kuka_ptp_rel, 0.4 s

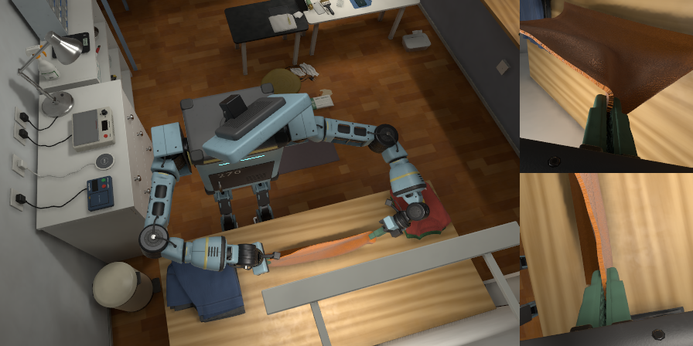R joints 102 21 -102 98 98 -58 -17, 427 20 1019, -1 37 -93, 100 1 0, 3. L joints 75 76 -77 75 133 -78 167, 430 464 1013, 10 -70 -71, 6 72 -69, 3. Torso joints 515. Base. Camera 704 -69 2414, -43 10 -90, 23 97 -1

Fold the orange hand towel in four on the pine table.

R: PTP_REL {A1 -1.93, A2 -1.22, A3 -0.39, A4 -3.79, A5 -1.00, A6 0.67, A7 -2.64}
R: GRIP(0.0)
L: PTP_REL {A1 -0.81, A2 -3.23, A3 -0.16, A4 -4.35, A5 -0.20, A6 1.02, A7 0.43}
L: GRIP(0.4)
